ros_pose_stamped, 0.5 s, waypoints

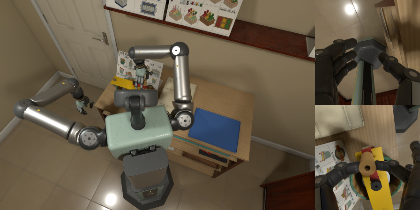R 505 -115 323, -16 -13 -98, -71 70 3, 19, tips 0 -20 129, 23 78 145, 0 18 130, -23 78 145. L 466 342 170, 0 -1 -100, 48 -88 1, 38, tips 0 29 145, 23 -27 146, 0 -27 146, -23 -27 146. Base. Camera -310 22 1327, 51 -15 -85, -24 -97 3
right_pose: {position: {x: 0.5047, y: -0.1151, z: 0.3225}, orientation: {x: 0.386, y: -0.917, z: 0.028, w: 0.100}}
right_gripper: {position: 0.0195}
right_thumb: {thumb_x: 0.0000, thumb_y: -0.0197, thumb_z: 0.1288}
right_index: {index_x: 0.0230, index_y: 0.0784, index_z: 0.1452}
right_middle: {middle_x: 0.0000, middle_y: 0.0175, middle_z: 0.1302}
right_ring: {ring_x: -0.0230, ring_y: 0.0785, ring_z: 0.1452}
left_pose: {position: {x: 0.4658, y: 0.3422, z: 0.1699}, orientation: {x: 0.969, y: 0.245, z: 0.000, w: 0.003}}
left_gripper: {position: 0.0383}
left_thumb: {thumb_x: 0.0000, thumb_y: 0.0287, thumb_z: 0.1447}
left_index: {index_x: 0.0230, index_y: -0.0266, index_z: 0.1463}
left_middle: {middle_x: 0.0000, middle_y: -0.0272, middle_z: 0.1462}
left_ring: {ring_x: -0.0230, ring_y: -0.0266, ring_z: 0.1463}
base: {forward: 0.0000, left: 0.0000, turn_left: 0.000}

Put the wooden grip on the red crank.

right_pose: {position: {x: 0.5050, y: -0.1151, z: 0.3036}, orientation: {x: 0.386, y: -0.917, z: 0.028, w: 0.101}}
right_gripper: {position: 0.0217}
right_thumb: {thumb_x: 0.0000, thumb_y: -0.0207, thumb_z: 0.1288}
right_index: {index_x: 0.0230, index_y: 0.0792, index_z: 0.1448}
right_middle: {middle_x: 0.0000, middle_y: 0.0185, middle_z: 0.1302}
right_ring: {ring_x: -0.0230, ring_y: 0.0793, ring_z: 0.1447}
left_pose: {position: {x: 0.4655, y: 0.3422, z: 0.1700}, orientation: {x: 0.969, y: 0.245, z: 0.000, w: 0.003}}
left_gripper: {position: 0.0384}
left_thumb: {thumb_x: 0.0000, thumb_y: 0.0287, thumb_z: 0.1448}
left_index: {index_x: 0.0230, index_y: -0.0267, index_z: 0.1463}
left_middle: {middle_x: 0.0000, middle_y: -0.0271, middle_z: 0.1462}
left_ring: {ring_x: -0.0230, ring_y: -0.0267, ring_z: 0.1462}
base: {forward: 0.0000, left: -0.0001, turn_left: 0.000}
